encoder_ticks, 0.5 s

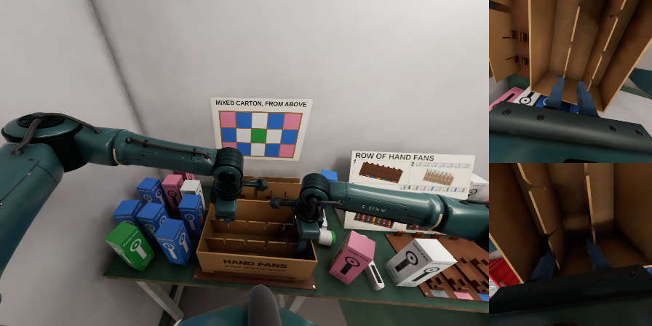R joints 74 39 -91 111 -106 83 -19, 401 -131 94, 0 0 -100, 100 2 0, 53. L joints 97 27 -105 112 83 -81 -3, 414 82 168, 15 8 -99, -99 -1 -15, 24. Torso joints 419. Base. Head 5 36. Camera 116 8 577, 81 7 -59, 9 -100 0
2893,2496,1007,3309,847,2997,1837,53,3155,2357,855,3326,2988,1127,2013,24,419,0,0,2048,2105,2459

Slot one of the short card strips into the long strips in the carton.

2893,2496,1007,3309,847,2997,1837,53,3179,2297,855,3064,3019,1099,1809,24,420,0,0,2048,2105,2459
